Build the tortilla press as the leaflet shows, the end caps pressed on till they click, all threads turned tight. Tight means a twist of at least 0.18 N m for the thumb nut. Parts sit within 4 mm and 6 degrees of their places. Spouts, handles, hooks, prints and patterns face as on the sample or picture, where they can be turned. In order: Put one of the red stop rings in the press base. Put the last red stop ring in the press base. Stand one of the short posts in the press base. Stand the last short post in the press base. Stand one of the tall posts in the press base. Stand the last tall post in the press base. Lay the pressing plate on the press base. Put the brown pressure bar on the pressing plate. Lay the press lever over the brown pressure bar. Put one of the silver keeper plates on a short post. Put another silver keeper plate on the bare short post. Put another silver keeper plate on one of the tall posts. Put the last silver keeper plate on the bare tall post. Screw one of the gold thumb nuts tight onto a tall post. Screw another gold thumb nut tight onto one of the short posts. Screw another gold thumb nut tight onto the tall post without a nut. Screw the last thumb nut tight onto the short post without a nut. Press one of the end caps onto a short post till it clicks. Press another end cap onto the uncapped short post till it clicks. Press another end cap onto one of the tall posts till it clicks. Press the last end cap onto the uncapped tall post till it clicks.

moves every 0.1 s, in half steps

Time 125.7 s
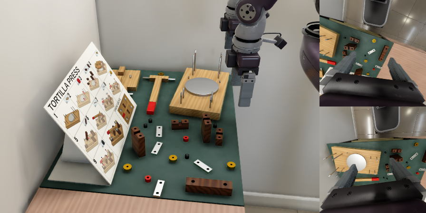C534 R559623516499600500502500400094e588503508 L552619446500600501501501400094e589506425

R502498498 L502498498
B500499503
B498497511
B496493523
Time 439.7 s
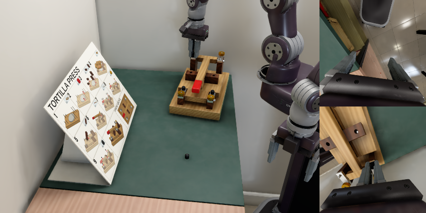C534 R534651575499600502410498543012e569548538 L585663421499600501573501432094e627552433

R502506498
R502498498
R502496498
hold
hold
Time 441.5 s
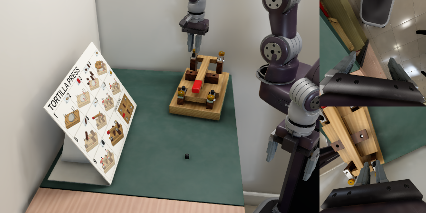C534 R533643569499600502409499542019e573543531 L585663421500600500573500432094e628551433

R490494398498492498507
R489510388498490498500
R489514386498490500500
R491516386498492500500
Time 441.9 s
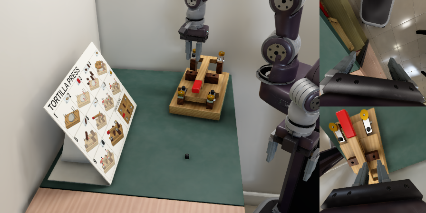C534 R530644548500600502407499536026e575540521 L585663421500600500573500432094e628551433

R491516386498492500500
R491514386498492500500
R491514386498492500500
R491518386496492501500
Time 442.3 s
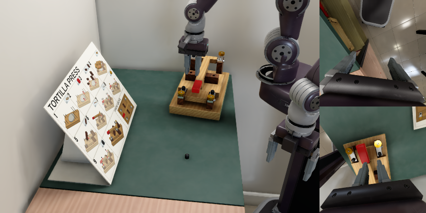C534 R528647525500600502405499531026e575540513 L585663421500600500573500432094e628551433

R491522388496490501500
R489528390496490501500
R489532390498492502500
R491538390498492502500
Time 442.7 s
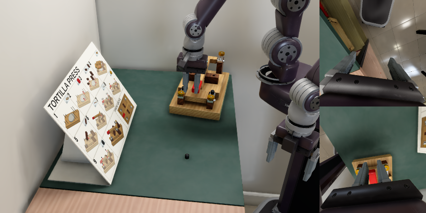C534 R525652502500600502403499525026e570542506 L585663421500600500573500432094e628551433

R492540394496492501500
R492542394496492501500
R490544394496492501500
R490546396498492500500
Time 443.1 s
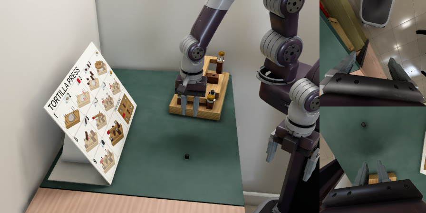C534 R522661481500600501402499519026e561548495 L585663421500600500573501432094e628551433

R490546396498492500500
R492544398496492501500
R494538408496492501500
R495528432
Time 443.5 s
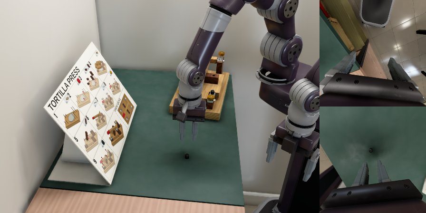C534 R520670460500600501401500514026e555557482 L585663421500600500573501432094e628551433

R496518456498496502500
R499508478
hold
R502500500
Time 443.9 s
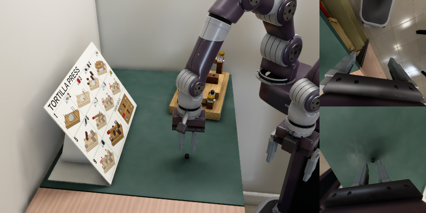C534 R520673454499600500401499512026e554560478 L585663421500600501573501432094e628551433

hold
R502500500
R502508500
R502518502
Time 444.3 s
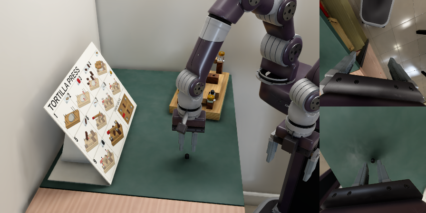C534 R520673454499600500401499512026e553560477 L585663421500600501573501432094e628551433

R503530504500502500500
R503536504
R502532502
R502524500
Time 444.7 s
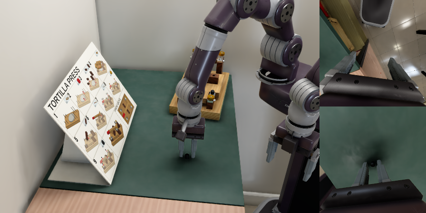C534 R520680455500600500401500513026e550565476 L585663421500600501573501432094e628551433

R502512500
hold
hold
R502496500498500500473
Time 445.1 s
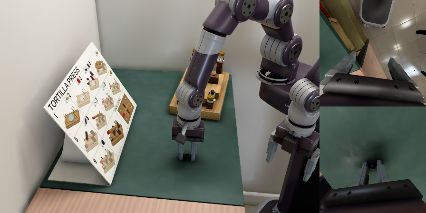C534 R520682455499600500401499513026e550566475 L585663421500600501573501432094e628551433

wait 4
R502498502
hold
hold
hold
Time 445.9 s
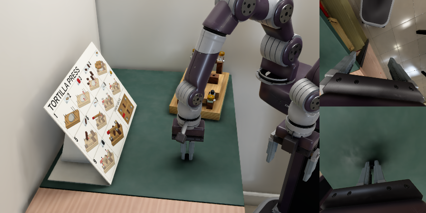C534 R519682455499600499401500513013e550566475 L585663421500600501573501432094e628551433

R502484502
R503468506
R509448525
R521438550
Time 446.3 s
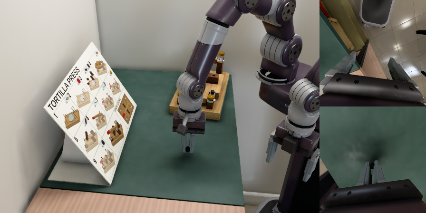C534 R520675458499600499401499513013e552561478 L585663421500600501573501432094e628551433

R530438575
R534446590
R535450596
R535452598504498497500
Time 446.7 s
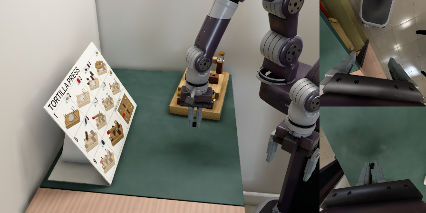C534 R527664476499600498401499513013e561550491 L585663421500600501573501432094e628551433

R537452598
R537452596
R538452600502500500500
R538456600
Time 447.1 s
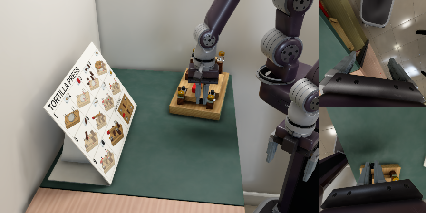C534 R534654496499600499401499512013e573542503 L585663421500600501573501432094e627552433

R540460600
R538462600
R538466602
R538470604502498500500
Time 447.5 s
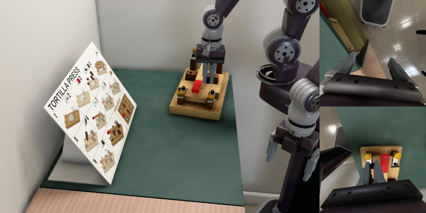C534 R542647517499600499401499512013e586538510 L585663421500600501573501432094e627552433

R538472606
R540474604
R540474606
R538476604
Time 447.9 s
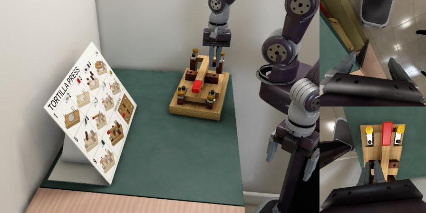C534 R550642538498600499401499511013e592537512 L585663421500600501573501432094e627552433

R538482606
R538492604504498497500
R537508598
R534522588
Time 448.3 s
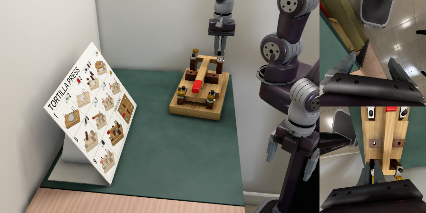C534 R557642559499600499401499510013e589537518 L585663421500600501573501432094e628551433

R525522567
R518516546502500500500
R511506521
hold
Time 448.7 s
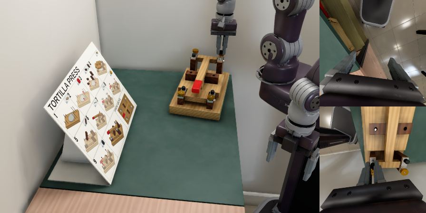C534 R560645567499600500401499510013e587539525 L585663422500600500573501432094e628551433

hold
Re493494511
R500500500
hold
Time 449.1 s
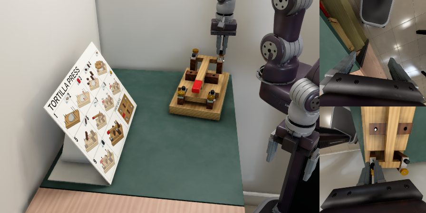C534 R560645567500600500401500510013e586538526 L585663421500600500573501432094e628551433

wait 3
R502498498
hold
R502498498
hold
hold
R502506498
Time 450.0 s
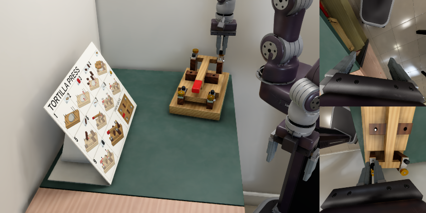C534 R560645567500600500401500510013e586538526 L585663421500600500573501432094e628551433

R502514498
R504518497
R502518500
R502516500
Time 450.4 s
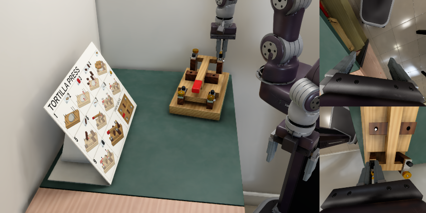C534 R560649567500600500401500510013e585540528 L585663421500600500573501432094e628551433

R502512500
R502508498
R502502498
hold
hold
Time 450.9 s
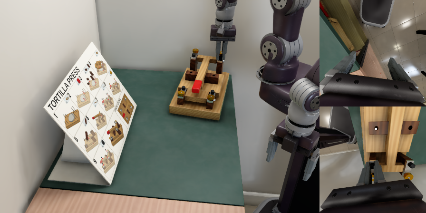C534 R560650567500600500400500510013e584540529 L585663421500600500573501432094e628551433

R502504498
R502510498
R502516498
R502522498
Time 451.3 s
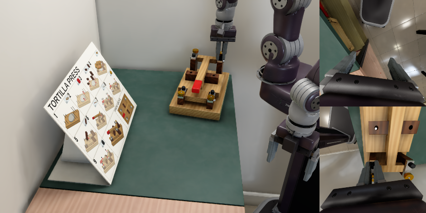C534 R560651567499600501401499510013e584540530 L585663421500600501573501432094e627551433

R502528498
R502534498
R502536498
hold
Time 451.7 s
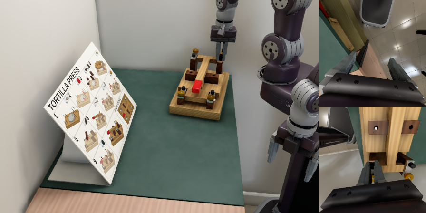C534 R560651567498600501401498510013e584541530 L585663421499600501573501432094e627552433

hold
hold
R502522498
R502514498
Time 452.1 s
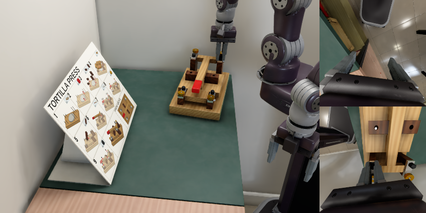C534 R560652567499600501401499510013e584541530 L585663421500600501573501432094e627552433

R502504498
R502498498
R502496498
hold
hold
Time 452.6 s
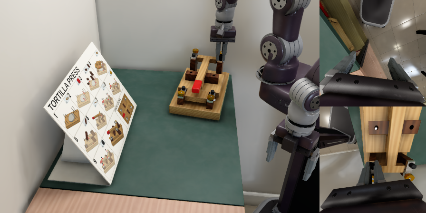C534 R560652567500600500401500510013e584541530 L585663422500600500573501432094e628552433

R502496498500500500510
R502496498500500500507
hold
R502498498
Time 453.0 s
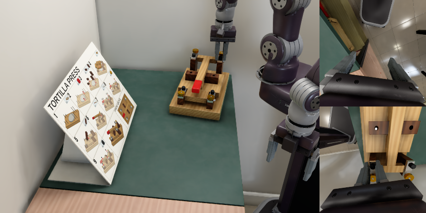C534 R560651567500600500401500510020e584540530 L585663421500600500573501432094e628551433

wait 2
R502486500
R504470497
R509448489
R515434478500500500540
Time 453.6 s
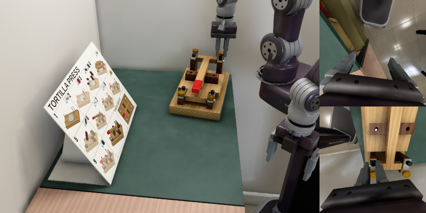C534 R561646566500600500401500510020e587538525 L585663422500600500573500432094e628551433

R527440460
R539454442e545476431 Le500502500
R545466433
R544470436
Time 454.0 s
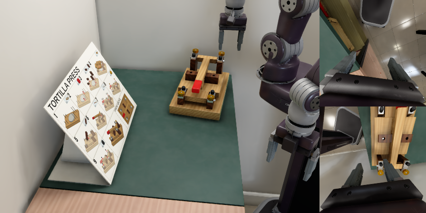C534 R567635556499600501401499510060e596534511 L585663421500600500573500432094e628552433

R535478449
R523484465
R514494482
R505498493
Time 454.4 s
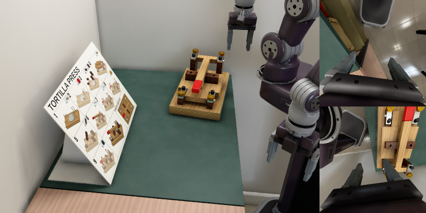C534 R572632548499600501401499510060e603534501 L585663421500600501573501432094e628552433

hold
hold
hold
hold
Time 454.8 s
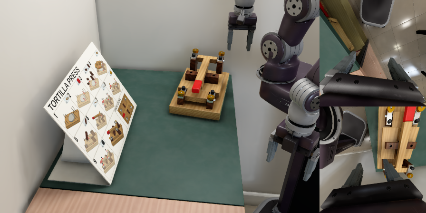C534 R572632548500600500401500510060e603534501 L585663421500600500573501432094e628552433

hold
hold
hold
hold
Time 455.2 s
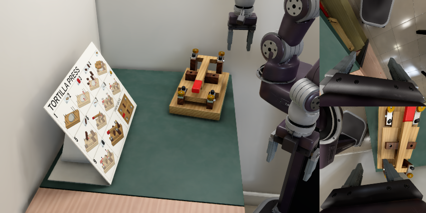C534 R572632548500600500401500510060e602534501 L585663421500600501573501432094e628552433

hold
hold
hold
hold
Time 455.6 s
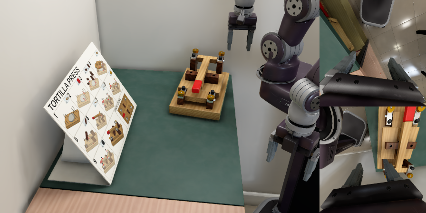C534 R572632548500600500401500510060e602534501 L585663421500600501573501432094e628552433

done
